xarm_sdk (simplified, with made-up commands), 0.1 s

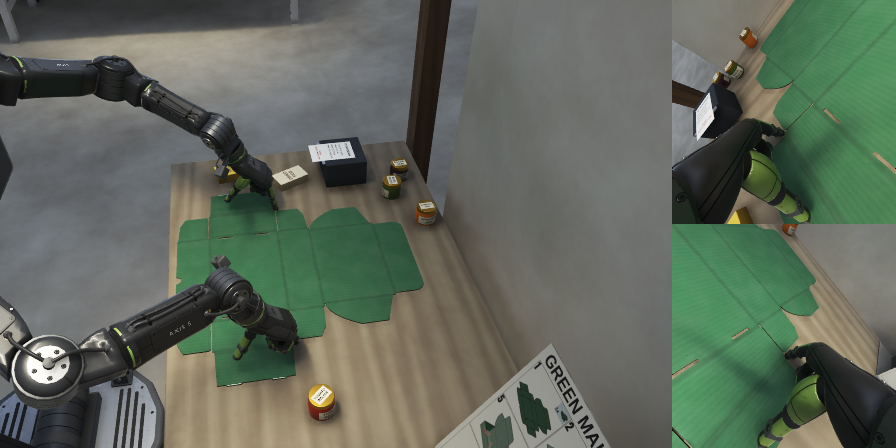R 573 -209 23, -20 -6 -98, 94 26 -21, 76, tips 15 -16 121, 22 108 123, 5 40 64, -10 37 59, -21 38 54. L 568 251 24, -19 12 -97, -98 9 20, 74, tips 15 16 122, 23 -105 124, 6 -40 64, -9 -38 58, -21 -37 55. Base. Camera 583 -932 989, 12 74 -67, 99 -16 1
right.set_servo_cartesian([573.0, -208.6, 22.8, -168.1, 0.4, 105.5])
right.set_gripper_position(670)
right.move_thumb(15.0, -16.5, 121.4)
right.move_index(21.6, 108.1, 123.1)
right.move_middle(5.5, 40.2, 64.0)
right.move_ring(-9.5, 37.5, 58.7)
right.move_little(-21.0, 37.8, 54.3)
left.set_servo_cartesian([568.5, 250.8, 23.9, 168.2, 6.0, -96.3])
left.set_gripper_position(654)
left.move_thumb(15.1, 16.1, 121.6)
left.move_index(22.8, -105.2, 124.5)
left.move_middle(5.6, -40.3, 63.9)
left.move_ring(-9.5, -37.9, 58.3)
left.move_little(-21.0, -37.4, 54.6)
base.move(0.0, 0.0, 0.0)

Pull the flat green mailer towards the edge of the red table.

right.set_servo_cartesian([550.8, -212.6, 21.8, -167.7, 0.3, 105.5])
right.set_gripper_position(651)
right.move_thumb(14.9, -16.0, 122.1)
right.move_index(20.6, 103.1, 125.1)
right.move_middle(5.5, 40.2, 63.9)
right.move_ring(-10.0, 37.4, 59.3)
right.move_little(-20.4, 37.3, 54.8)
left.set_servo_cartesian([545.1, 246.8, 21.8, 167.4, 6.0, -96.4])
left.set_gripper_position(641)
left.move_thumb(15.1, 16.0, 121.1)
left.move_index(22.8, -103.2, 125.5)
left.move_middle(5.6, -40.4, 63.8)
left.move_ring(-9.4, -37.8, 59.1)
left.move_little(-20.5, -37.5, 54.5)
base.move(-0.1, 0.0, 0.0)
